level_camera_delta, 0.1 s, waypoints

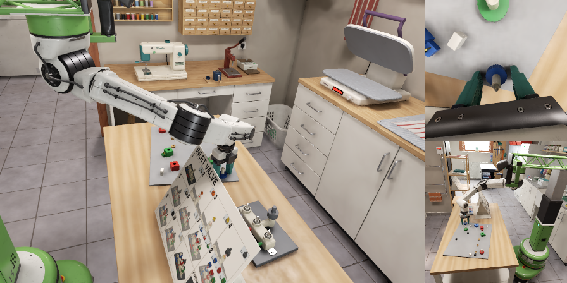R 91 745 946, 0 100 0, 81 0 59, 54. Base. Camera 769, 4 53 85, 100 -7 0

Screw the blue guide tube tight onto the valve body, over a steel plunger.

R500500500501500500460 B500500500
